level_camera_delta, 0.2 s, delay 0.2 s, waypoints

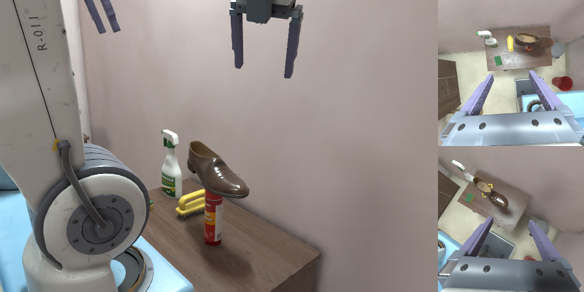R 79 31 558, 10 85 52, 91 13 -39, 80. L -287 -34 848, 28 94 21, 66 -3 -75, 80. Camera 1377, 1 31 95, 100 -3 0

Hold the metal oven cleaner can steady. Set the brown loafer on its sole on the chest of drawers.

R496518519 L509539495483487493500
